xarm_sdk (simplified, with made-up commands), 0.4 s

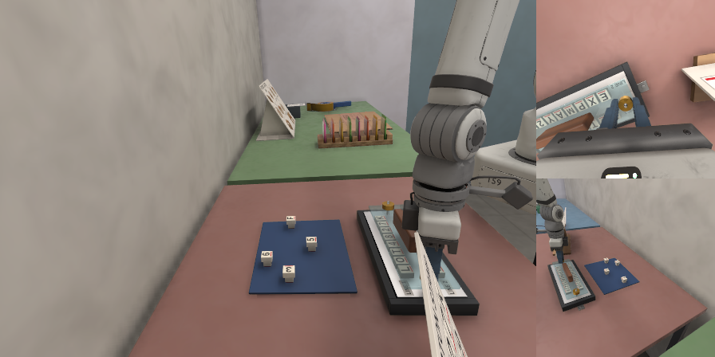R 459 85 59, 0 0 -100, 68 73 0, 25. Base. Camera 801 394 397, -27 -89 -37, -94 32 -9
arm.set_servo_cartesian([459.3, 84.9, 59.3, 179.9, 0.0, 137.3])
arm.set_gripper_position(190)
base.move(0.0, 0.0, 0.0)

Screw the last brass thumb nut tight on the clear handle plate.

arm.set_servo_cartesian([459.4, 84.8, 59.2, 179.9, 0.0, 84.9])
arm.set_gripper_position(0)
